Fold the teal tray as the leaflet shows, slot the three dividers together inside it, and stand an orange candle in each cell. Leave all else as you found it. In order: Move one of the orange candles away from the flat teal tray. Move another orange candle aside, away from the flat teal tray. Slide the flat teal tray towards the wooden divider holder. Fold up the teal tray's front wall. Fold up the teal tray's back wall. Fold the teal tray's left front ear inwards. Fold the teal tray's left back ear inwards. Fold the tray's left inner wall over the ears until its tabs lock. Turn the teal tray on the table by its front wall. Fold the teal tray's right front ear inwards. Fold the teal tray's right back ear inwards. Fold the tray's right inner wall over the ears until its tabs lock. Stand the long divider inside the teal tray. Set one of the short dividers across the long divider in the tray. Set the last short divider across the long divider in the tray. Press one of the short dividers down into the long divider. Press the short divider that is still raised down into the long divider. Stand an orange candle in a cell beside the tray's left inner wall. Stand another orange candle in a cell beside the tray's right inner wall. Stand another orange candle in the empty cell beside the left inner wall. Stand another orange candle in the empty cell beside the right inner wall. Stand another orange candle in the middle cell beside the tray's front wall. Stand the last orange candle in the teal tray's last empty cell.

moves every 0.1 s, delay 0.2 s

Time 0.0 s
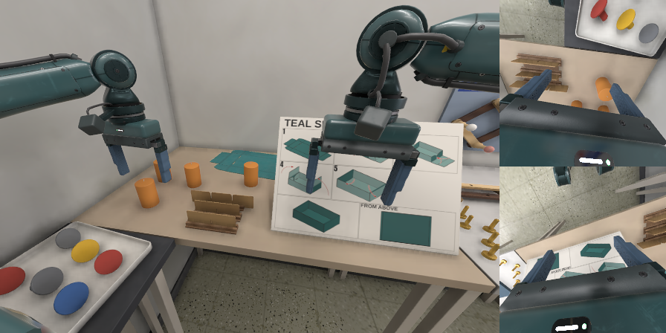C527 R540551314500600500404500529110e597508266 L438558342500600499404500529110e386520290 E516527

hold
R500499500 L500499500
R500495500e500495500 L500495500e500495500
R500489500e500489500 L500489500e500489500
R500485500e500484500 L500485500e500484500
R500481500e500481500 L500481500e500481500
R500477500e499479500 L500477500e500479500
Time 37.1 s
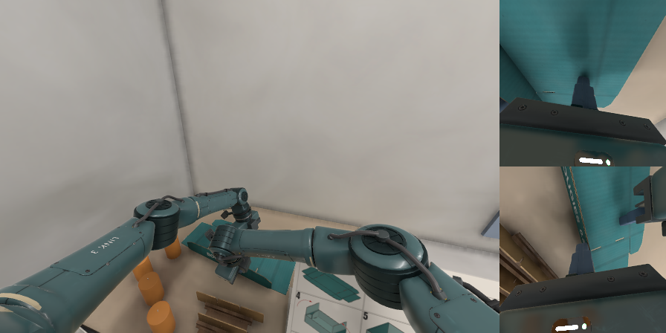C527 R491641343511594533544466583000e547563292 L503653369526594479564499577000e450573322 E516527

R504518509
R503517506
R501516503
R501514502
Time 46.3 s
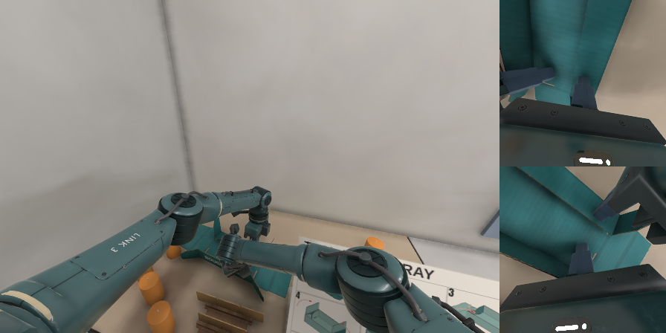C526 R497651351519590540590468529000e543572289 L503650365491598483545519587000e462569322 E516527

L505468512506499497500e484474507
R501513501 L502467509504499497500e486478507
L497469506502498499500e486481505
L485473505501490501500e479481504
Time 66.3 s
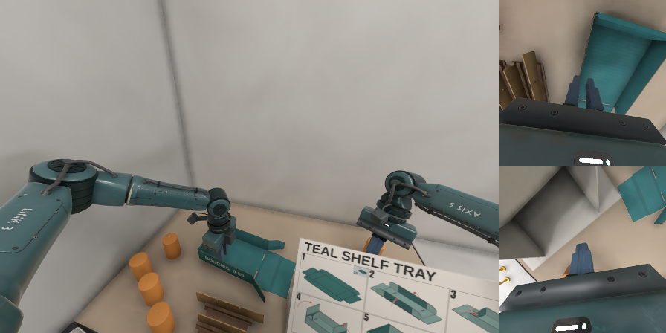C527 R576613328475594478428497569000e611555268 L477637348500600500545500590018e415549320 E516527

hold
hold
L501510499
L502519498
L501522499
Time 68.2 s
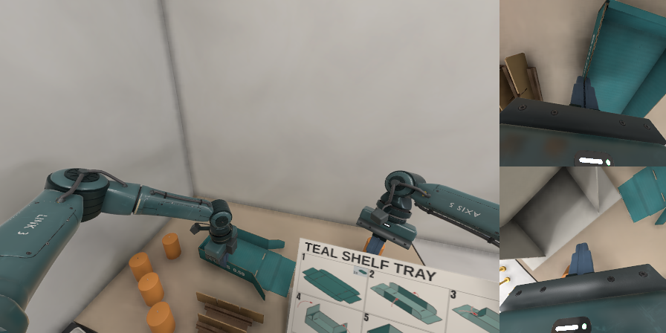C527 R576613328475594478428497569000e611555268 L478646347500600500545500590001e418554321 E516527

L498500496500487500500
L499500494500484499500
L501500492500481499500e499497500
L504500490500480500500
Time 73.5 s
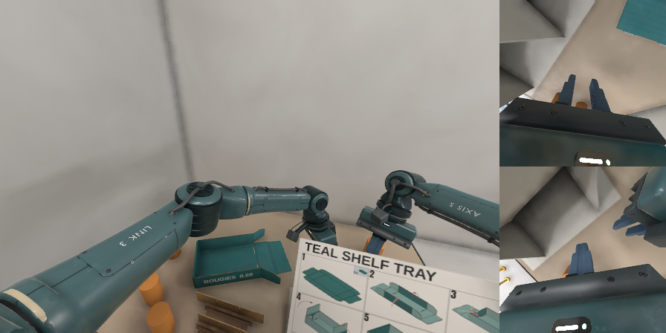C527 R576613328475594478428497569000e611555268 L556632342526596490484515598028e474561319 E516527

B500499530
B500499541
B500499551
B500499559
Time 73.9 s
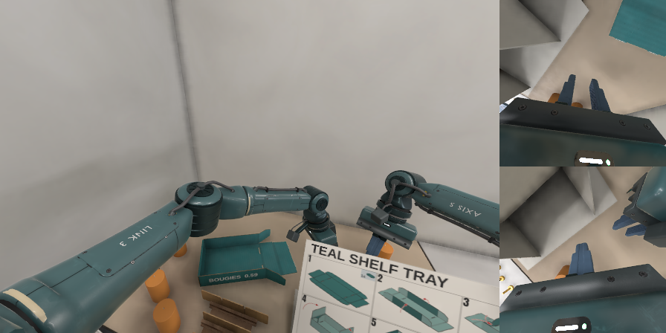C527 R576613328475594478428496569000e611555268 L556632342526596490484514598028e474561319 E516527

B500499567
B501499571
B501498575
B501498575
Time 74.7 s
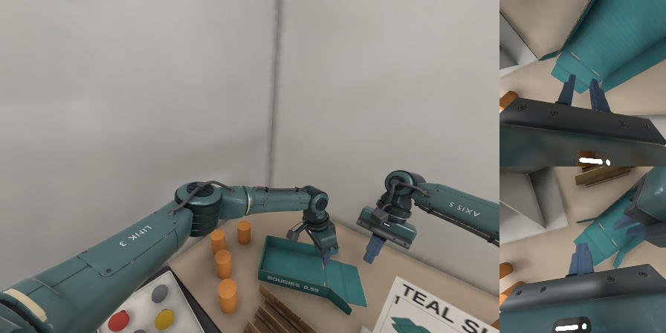C527 R576613328475594478428497569000e611555268 L556632342527596490484515598028e474561319 E516527

B501499552
B500499542
B500499532
B500500520
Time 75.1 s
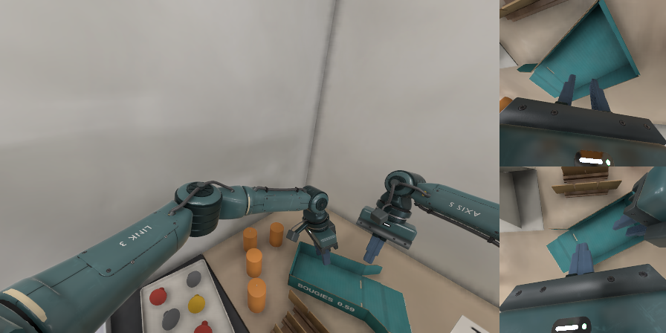C527 R576613328475594478428497569000e611555268 L556632342527596490484515598028e474561319 E516527

hold
hold
hold
hold
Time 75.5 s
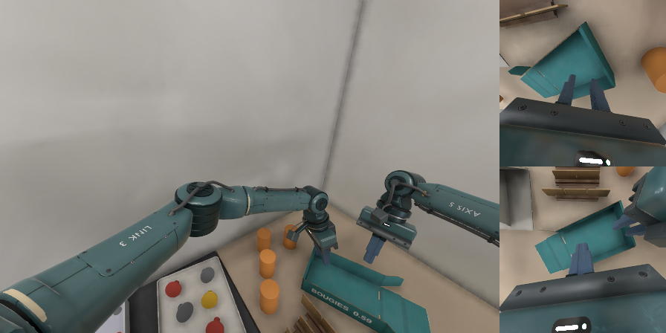C527 R576613328475594478428497569000e611555268 L556632342527596490484515598028e474561319 E516527

hold
hold
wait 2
E492504
E469514
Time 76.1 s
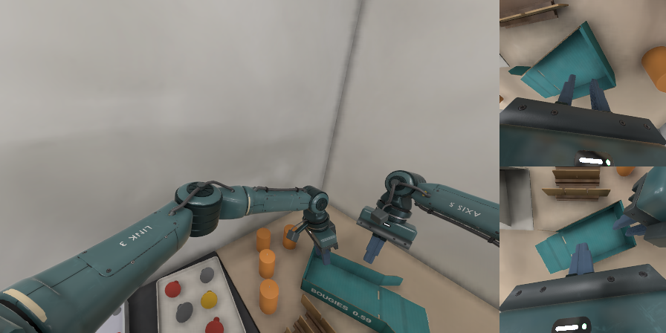C527 R576613328475594478428497569000e611555268 L556632342526596490484514598028e474561319 E516527

E436529
E404544
E383553
E380555
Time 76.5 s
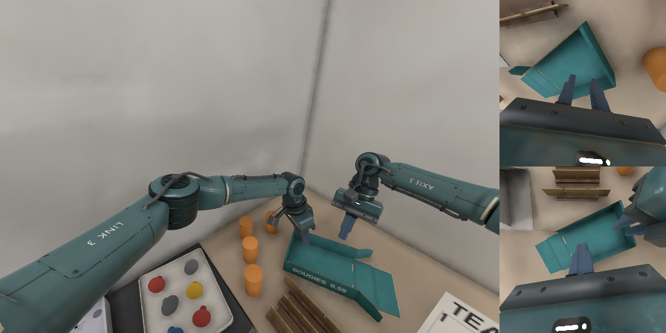C531 R558612340479594475418497556000e603553286 L536630350528596495468514594028e459559314 E507531

E393549
E422535
hold
hold
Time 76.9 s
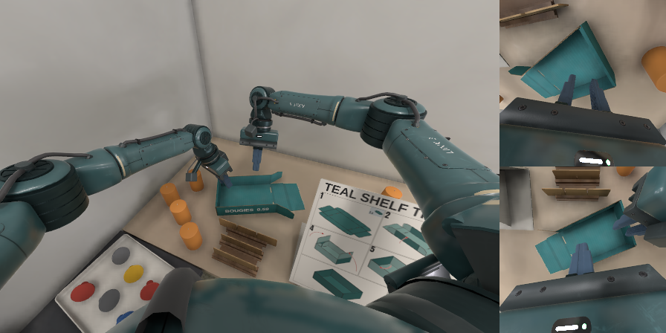C544 R497606356493594467401497510000e562548330 L473625355527596508428515567028e422554286 E478544

hold
hold
hold
hold
hold
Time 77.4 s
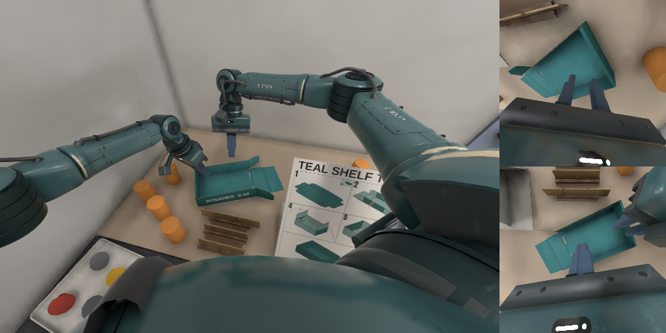C547 R484605356497594467400497500000e551547336 L460624352526596511421515559028e417553278 E472547

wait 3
L502499500500500500472
R501500499 L504500500500499500500
R506500495500499500500 L507507499
R512502490500498501500 L508518499499498500500
R522511481500496502500 L505527500
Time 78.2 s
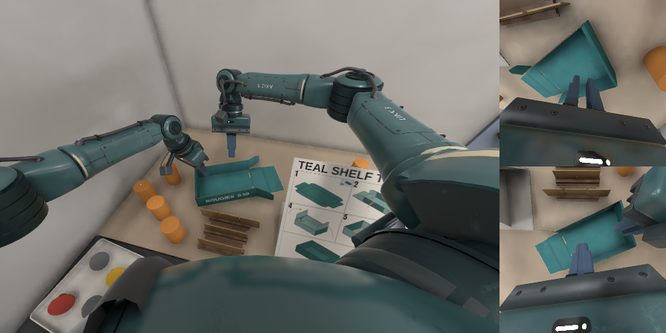C547 R484605355497594467400497500000e551547336 L461624352526596511420514559009e417553279 E472547

R530520474500494502500 L502531500
R535524470500494502500 L500532500
R535525469500494502500 L500530500
R535526469500493502500 L500524500
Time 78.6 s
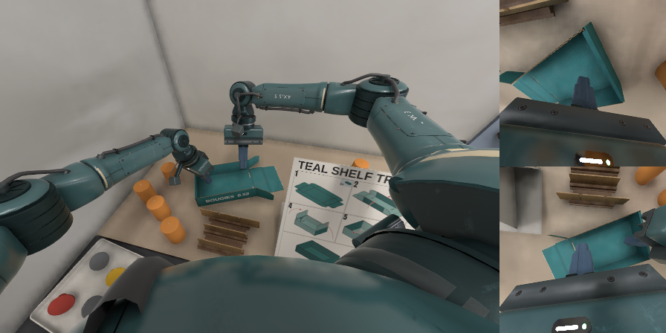C547 R495611346497594467400494493000e563549335 L463636351526596511420515558000e421559279 E472547

R533525471500494502500 L500517500
R525523478500496502500 L499513500
R515520487500497501500 L499512500
R506513495 L499513499
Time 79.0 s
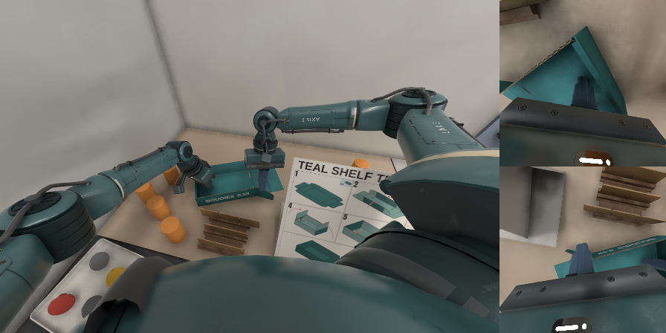C547 R509622333496594467402491484000e580552329 L463645352526596511420515558000e426566279 E472547

L499513499
hold
hold
hold
hold
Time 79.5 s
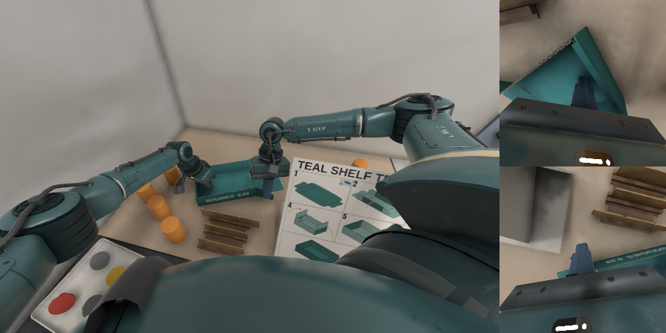C546 R512627331497594467402490482000e583554327 L463645352526596511420515558000e427566279 E472547

R499501504
R499501505
hold
hold
hold
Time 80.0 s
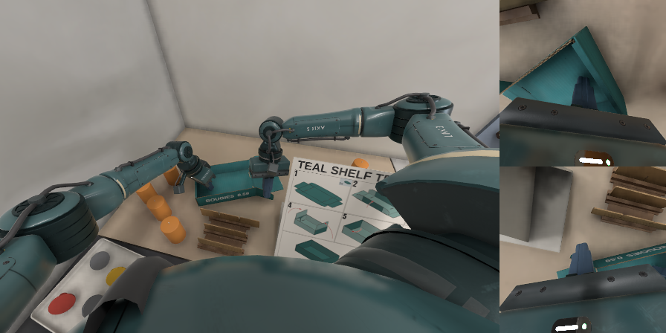C546 R512627332497594467402490482000e582554327 L463645352526596511420515558000e427566279 E472547

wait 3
R500514502501500500500
R501527503503500501500e498505500 L499513498
R502530505503500501500
R504525509504500501500
R508517519505500501500
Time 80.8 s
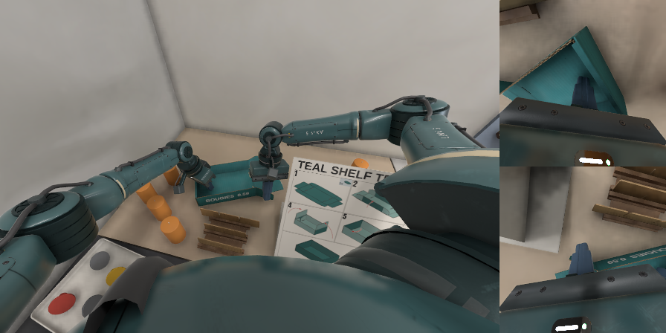C546 R512632332496595469402490482000e582555327 L463645352526596512420515558000e427566279 E472547

R510507531505500501500
R504502538505500501500
R494501539505500501500
R480501533505500501500
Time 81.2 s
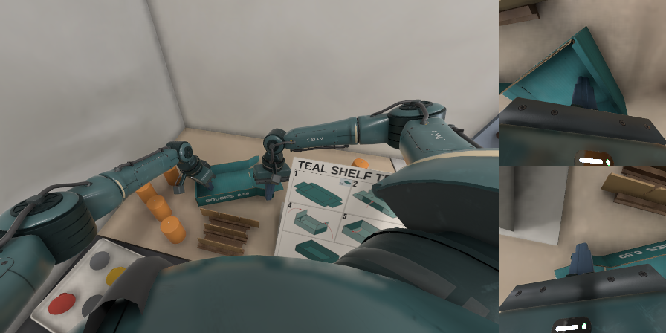C546 R515639340494597476402490481000e582557327 L463645352526596512420515558000e427566279 E472547

R469501523505500501500
R463501509505501500500
R464501495504501500500
R473502484503500501500
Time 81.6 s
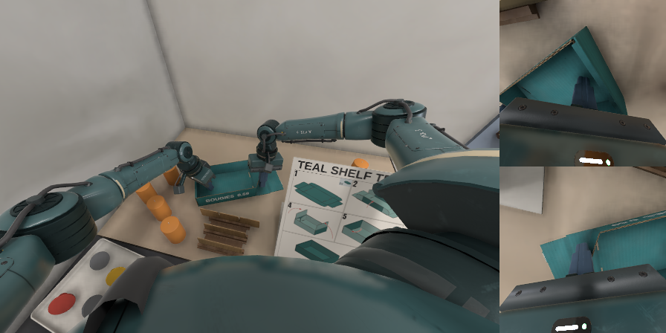C546 R508640353493598483403490480000e574558330 L463645352526596512420515558000e427566279 E472547

R484501479502500501500
R494495485
R500487494
R503476501500500500500e508485501
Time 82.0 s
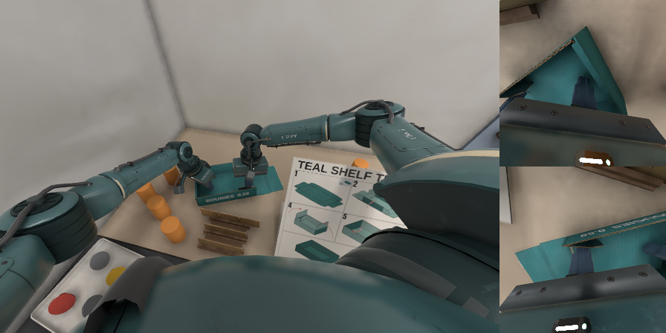C546 R496640347492599488402490480000e568560332 L463645352526596512420515558000e427566279 E472547

R504469507501500500500
R503476517502500501500
R503488527504500501500
R503497540508500501500
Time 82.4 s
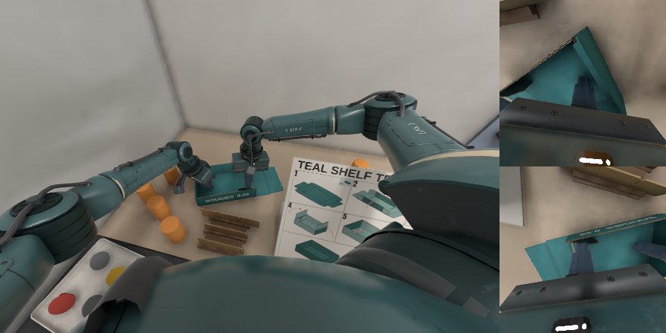C546 R497630347492599490402490481000e571554332 L463645352526596512420515558000e427566279 E472547

R502501551510501502500
R502502555511501503500
R502503555512500503500
R502503554512500502500
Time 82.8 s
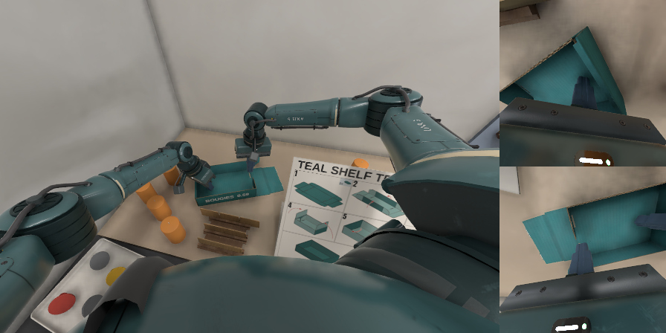C546 R498626363490599501402490480000e571553333 L463645352526596512420515558000e427566279 E472547

R502504551511501502500
R501511538508501502500
R501520525505500501500
R501527512503500500500
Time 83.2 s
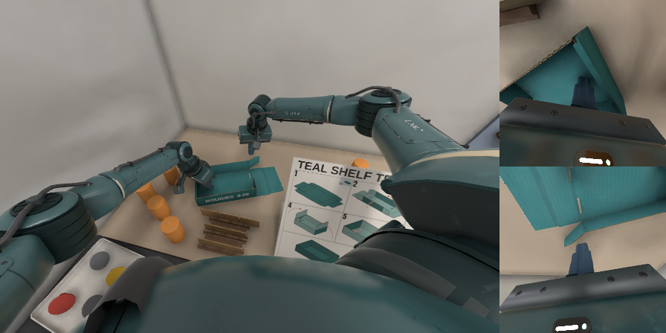C546 R499627385486597518403490479000e566554334 L463645352526596512420515558000e427566279 E472547

R503531502
R511523492499500500500
R518512484497500499500
R519504475495500499500
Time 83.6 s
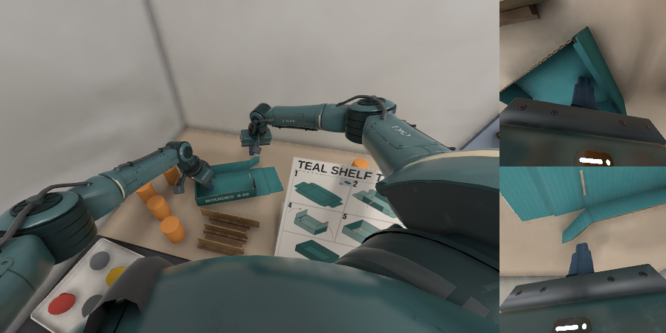C546 R500637391485596523403490479000e563559334 L463645352526596512420515558000e427566279 E472547

R514503467494500499500
R503503464494500499500e514494497
R489503465495499499500
R475502474495499499500
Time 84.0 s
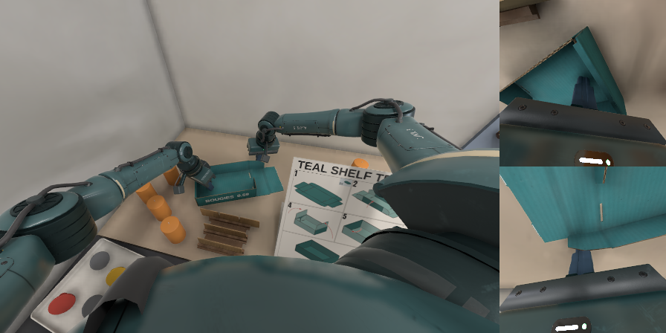C546 R507639380486598517403490479000e572559331 L463645352526596512420515558000e427566279 E472547

R466502485495500499500
R465501500496500499500
R470501512497500499500
R481498515
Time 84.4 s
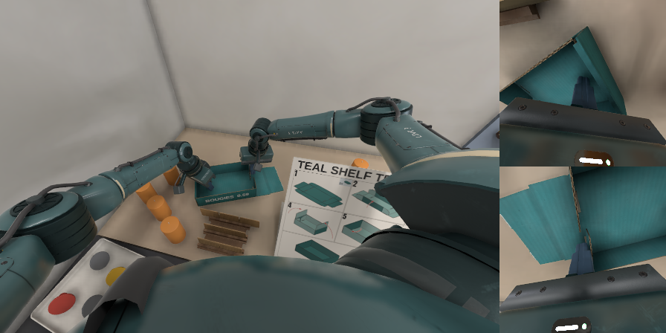C546 R499640369488599510403490480000e568558332 L463645352526596512420515558000e427566279 E472547

R492492511499500500500
R500481507
R505471503
R513473500500500499500
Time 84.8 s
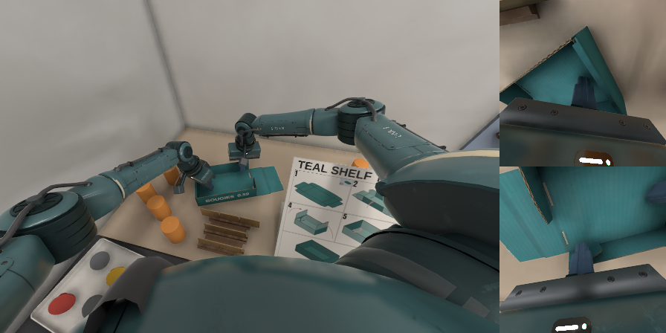C546 R490638373489599507403490480000e559559334 L463645352526596512420515558000e427566279 E472547

R521482498499500498500
R533492497498500496500
R544500496498500494500
R551503495498500492500
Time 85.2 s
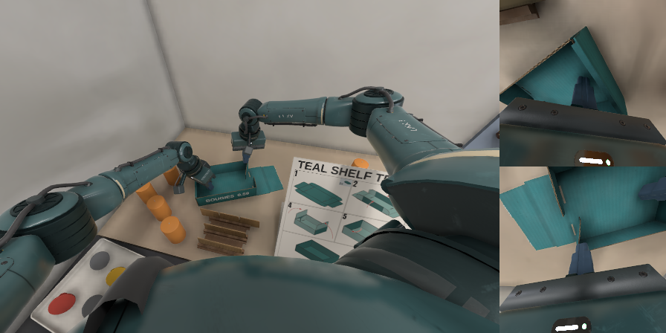C546 R496627372490599507402491480000e565554334 L463645352526596512420515558000e427566279 E472547

R552504495498500492500
R551506495497500493500
R547511495497500494500
R533519496498500496500
